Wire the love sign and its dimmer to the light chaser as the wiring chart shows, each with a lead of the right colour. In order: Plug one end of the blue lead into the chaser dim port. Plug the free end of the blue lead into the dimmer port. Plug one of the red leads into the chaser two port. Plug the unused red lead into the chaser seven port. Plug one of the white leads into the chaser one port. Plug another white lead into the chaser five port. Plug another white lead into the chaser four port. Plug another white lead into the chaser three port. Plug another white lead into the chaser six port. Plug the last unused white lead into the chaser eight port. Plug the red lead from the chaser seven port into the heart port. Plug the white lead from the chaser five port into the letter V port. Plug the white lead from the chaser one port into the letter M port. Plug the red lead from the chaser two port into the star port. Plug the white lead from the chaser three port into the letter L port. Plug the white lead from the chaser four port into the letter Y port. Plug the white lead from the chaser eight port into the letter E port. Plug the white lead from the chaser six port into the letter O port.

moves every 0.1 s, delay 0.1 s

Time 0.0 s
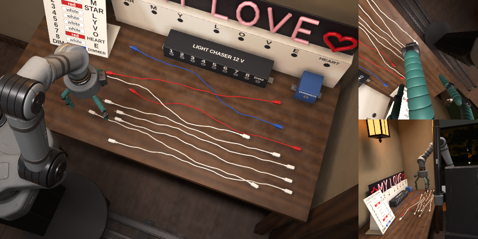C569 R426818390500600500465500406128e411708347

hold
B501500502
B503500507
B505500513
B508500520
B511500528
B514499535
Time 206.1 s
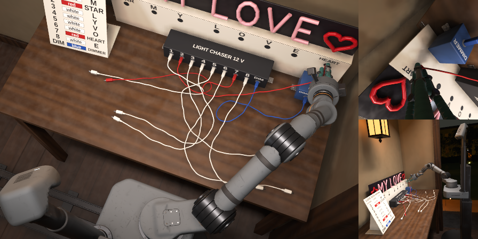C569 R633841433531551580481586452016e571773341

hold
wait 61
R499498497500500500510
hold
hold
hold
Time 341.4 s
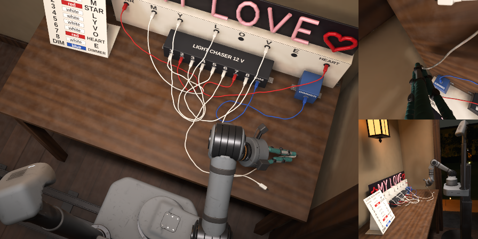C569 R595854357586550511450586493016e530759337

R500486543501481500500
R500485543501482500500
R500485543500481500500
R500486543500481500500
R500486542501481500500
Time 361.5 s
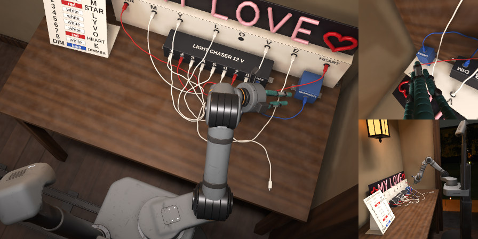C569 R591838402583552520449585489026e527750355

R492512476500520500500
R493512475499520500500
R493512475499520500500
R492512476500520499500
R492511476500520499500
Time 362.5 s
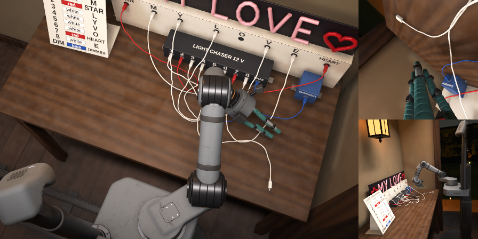C569 R582851375575552459455585526026e523761374

R491512476500519501500
R492512475500519500500
R492512476500519500500
R493513477500519500500
R495514477500519501500e518511509
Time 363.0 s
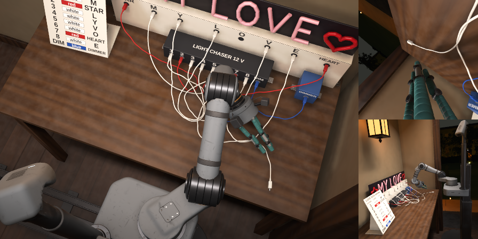C569 R576857362555553436466585540026e528767379

R496515477500518501500e518509511
R497516479500517500500e518511510
R499516481500513500500e517513506
R503516484500508500500e513509505
R504513488e508506503
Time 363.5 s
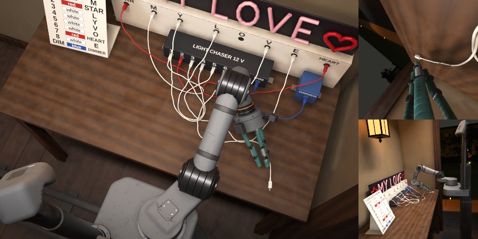C569 R575866350534553422479585548026e538774384

R502508494
hold
R501501499
hold
hold
hold
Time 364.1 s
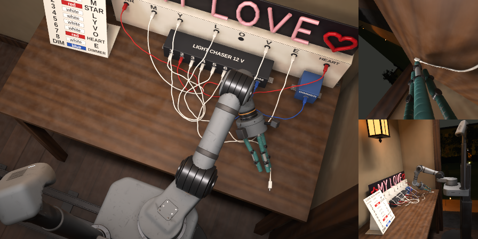C569 R576869348533553422480585549026e540776385

R503502492
R507504483500501500500
R510506477
R511508477
R508510482
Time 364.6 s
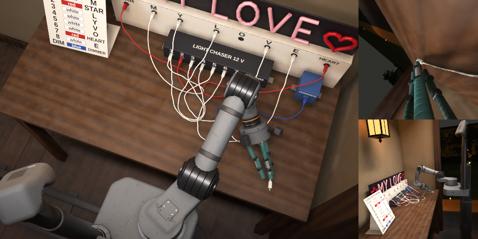C569 R579871340532553421480585549026e544776382

R505511488
R502510495
R501507498
hold
R500501499
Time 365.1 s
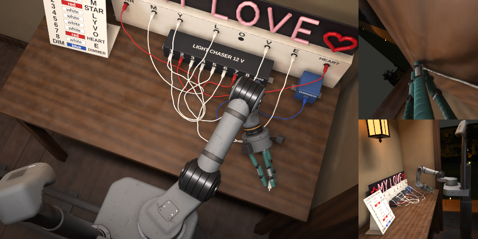C569 R581876336532553421480585549026e548780381

R500501500
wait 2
R499493503
R497486508
R492485517
R489488524
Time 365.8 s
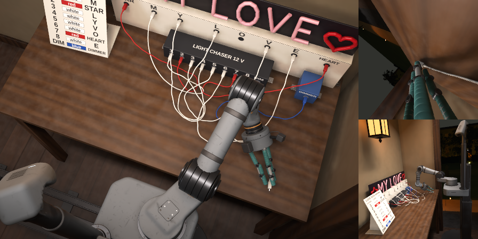C569 R580873337532553421480585549026e547777381

R490493523
R493496516
R496498509
R498499505
hold
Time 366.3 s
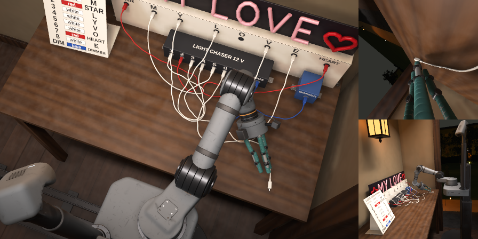C569 R576869347532553421480585549026e541776384

hold
hold
R503502492
R506504484
R509506478500501501500
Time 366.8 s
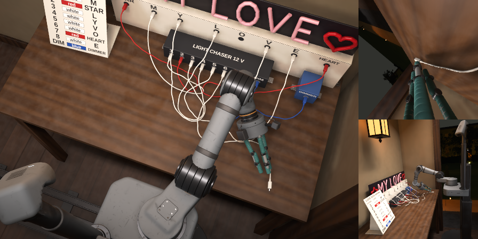C569 R577869345532553421480585549026e541776384

R509508477
R507510482
R504511489
R502509495
R501507497
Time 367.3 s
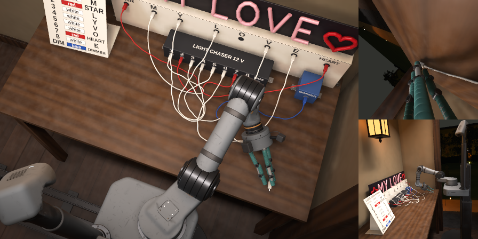C569 R580874336531553421480585549026e548778381

R500505498
hold
R500500501
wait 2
R501502499500500500483
hold
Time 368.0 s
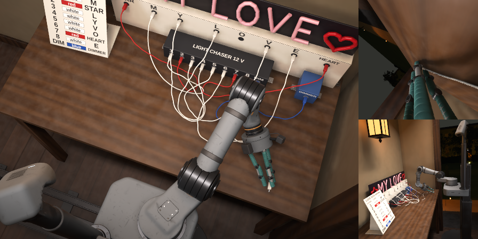C569 R580876336531553421480585549026e548780381

hold
R501502499
R500501499
R500500499
R499495501
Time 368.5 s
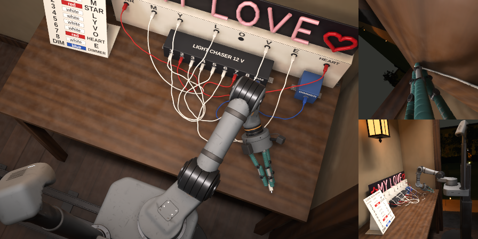C569 R580876335531553421480585549016e549780381

R499489505501499500500
R497481510500494500500
R496476513500490500500
R496476517500486499500
R496478519499483500500
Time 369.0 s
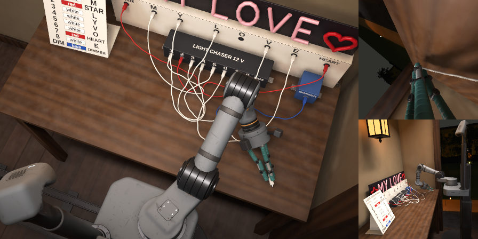C569 R579867340539554426475584548016e543772381

R495481522499482500500e471482501
R494484525499482500500e471484500
R494487526499482499500e472488500
R493489527500482499500
R493491527500482500500
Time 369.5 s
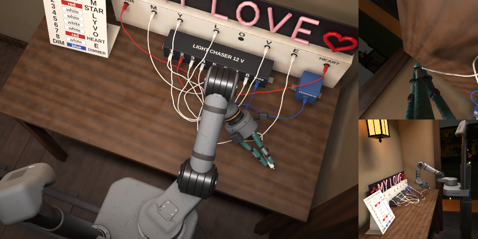C569 R577858353563553443461585536016e528763381

R493492528500482500500
R493492529500482500500
R493492529500482500500
R492492529500482500500
R492491529500481500500
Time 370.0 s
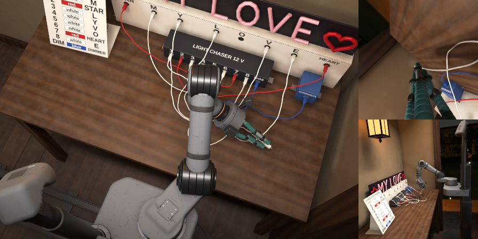C569 R573854369578553468451585520016e515757381

R492492529500481500500
R492492528500482500500
R492492528500482500500
R492492529500482500500
R492492529500482500500
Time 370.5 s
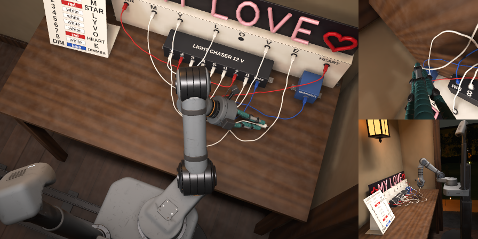C569 R569849385584554497446584502016e508753377

R492492529501482500500e500495481
R492492529501481500500e504495477
R492491527500481500500e505494479
R491491528500481500500e507493479
R490492529500481500500e509494480
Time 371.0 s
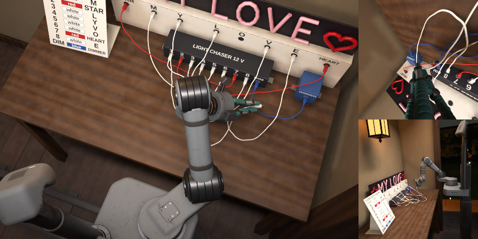C569 R565845400581553526449585483016e507749368

R491492529501481501500
R492492528501481501500
R491492529500481500500
R491491529500481500500
R491491529500482500500
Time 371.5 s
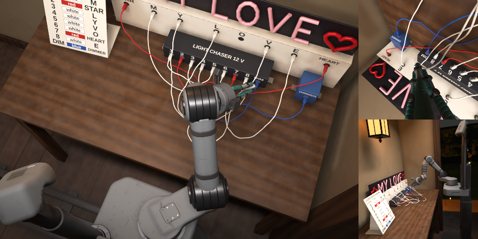C569 R560841416567553552458585467016e512746359

R491491528501481501500
R491491528501481501500
R491491528500481500500
R492492528500481500500
R492493529501481501500
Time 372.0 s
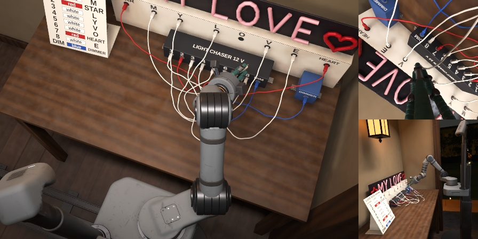C569 R555836432545553572472585455016e520744354

R493494528501481501500
R494497529500481500500
R497503531500484500500
R500509532500487500500
R503513525
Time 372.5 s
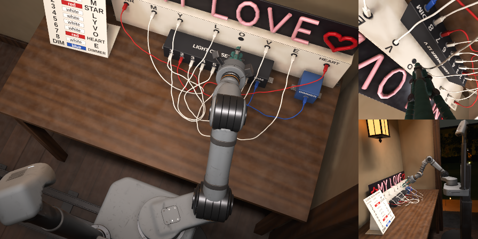C569 R552836449520553582487585448016e530748353

R505513516501498501500
R504509509
R503505505
R501502502500500500500
hold
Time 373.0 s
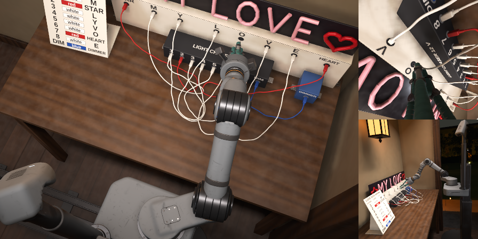C569 R553841455516553583489585448016e533754359

R500500500
hold
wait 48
R502501504499498500500
R503503508499496500500
R504503507
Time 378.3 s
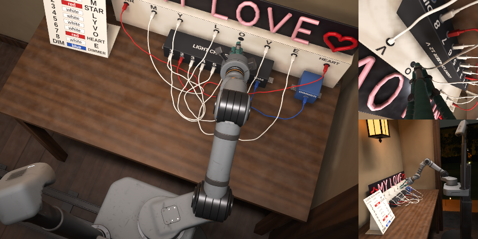C569 R553841456515553583490585448016e534755360

R503501506
R502499507
R503499509499500500500
R504499511
R504499513
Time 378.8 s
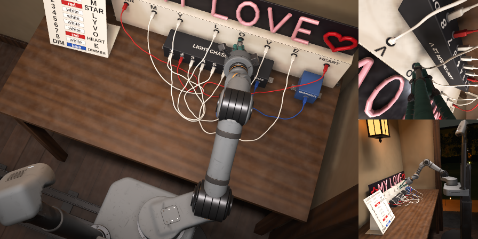C569 R555842459513555583491583446016e536757362

R504499513
R504498514
R503498514
hold
R500498507
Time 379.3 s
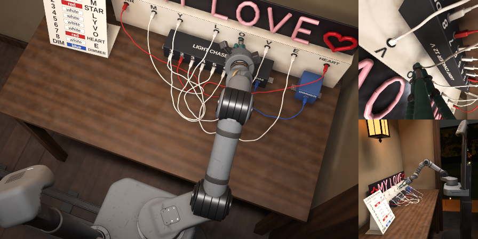C569 R556842460513557581490582444016e536757363

R498498502
R498498501
hold
R498498501
hold
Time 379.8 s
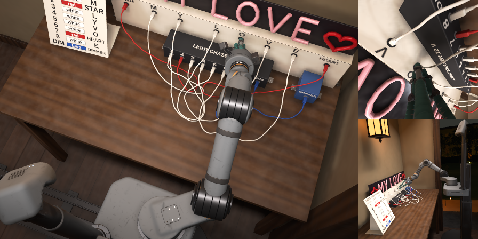C569 R556842460513555582490583446016e536757362

hold
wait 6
R498498502500503500500
R497498503498506501500
R498498503498508502500
R498499504498507502500
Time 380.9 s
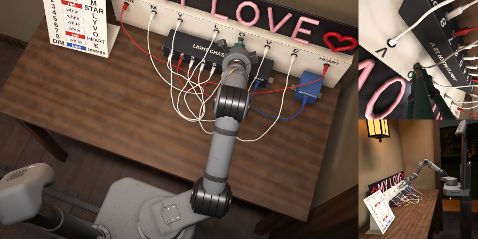C569 R556842460518558579486582444016e533756363

R500499507499504501500
R502500510
R504500512
R504500513
R503500510502500499500
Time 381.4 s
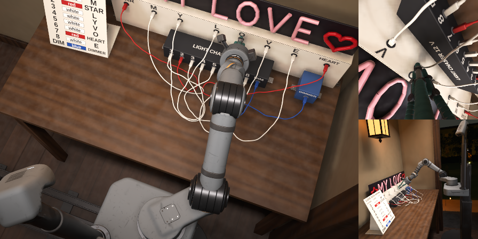C569 R556841462522560577481580443016e531755366

R502500509
R501500504
R499500499
R498500498
hold
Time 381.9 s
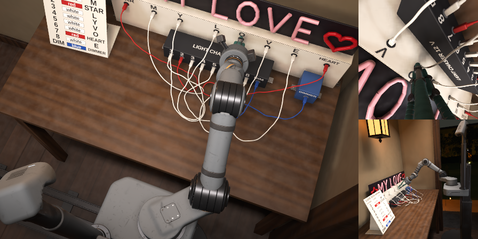C569 R556841462522559578482581444016e531755366

hold
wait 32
R499499498500500500540
R499499499500500500540
R499500499500500500540
R500501500499500500540
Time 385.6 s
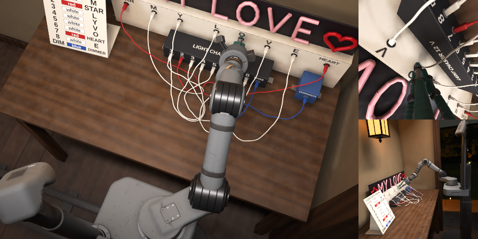C569 R555841462523558578482581445021e530754366

R500501500499500501540
R501499501500500501540
R500495498500500500540
R499490494500500499540
R495483485500500500540
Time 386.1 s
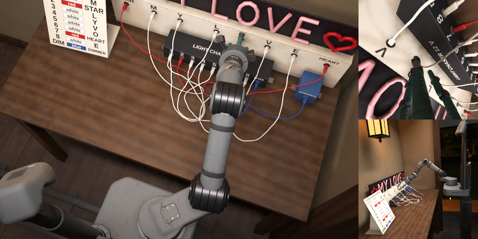C569 R555841461522559578482581444063e530754365

R492479476500500500540
R491479466500500500540
R491483458500500500537
R497488453
R506492450
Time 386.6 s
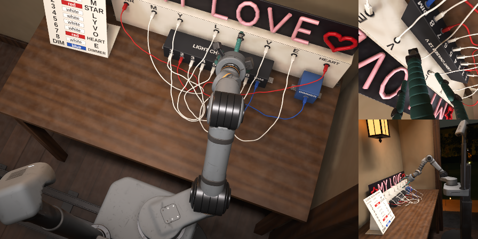C569 R551830447523558578482581445109e527743351

R513495451
R517497452
R519499452
R519499452
R518499455e508496460
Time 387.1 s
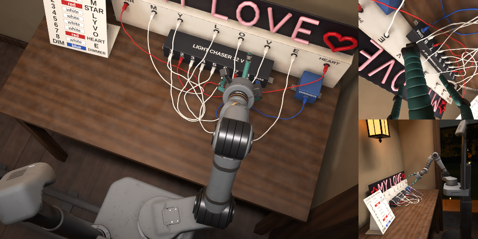C569 R557827420523558578482582445128e531736330

R515499460e506499462
R512499469e504500469
R509499479e503500479
R505501489e502500489
R502501494e501501494
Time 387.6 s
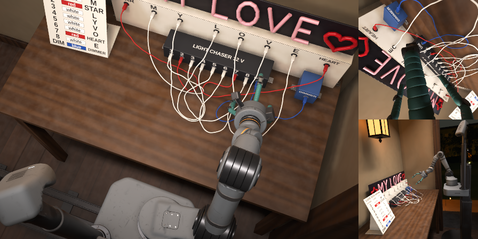C569 R564826401523558578482581445128e533735313

Re500501496
hold
hold
R501500500
hold
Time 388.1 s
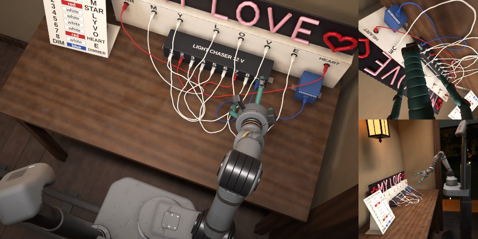C569 R564826400522558578482581444128e533736311

hold
hold
hold
hold
hold
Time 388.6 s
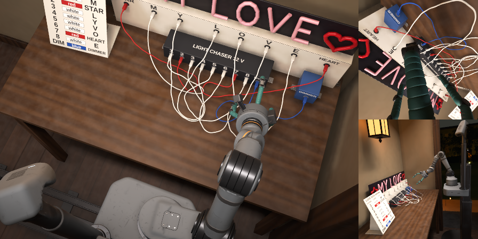C569 R564826400522558578482581444128e534736311

hold
hold
hold
hold
hold
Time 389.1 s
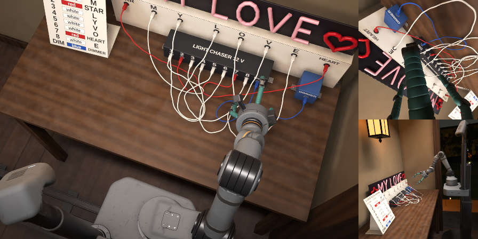C569 R564826400522558578482581444128e534736311

done
